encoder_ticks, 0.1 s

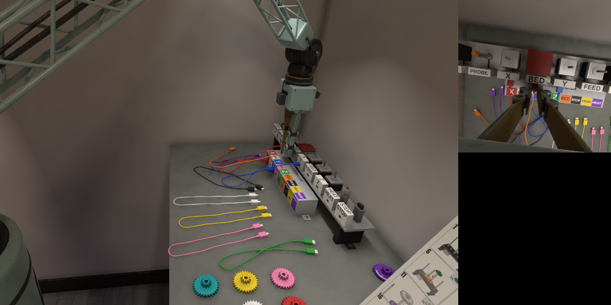R joints 15 50 80 0 50 31, 915 -241 111, 0 -1 -100, -72 -70 0, 15. Torso joints 166. Base. Camera -18 -588 573, 75 48 -45, 56 -82 8
2220,2619,2956,2043,2616,2399,15,166,0,0,2048

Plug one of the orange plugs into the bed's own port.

2221,2621,2951,2039,2612,2399,0,166,0,0,2048
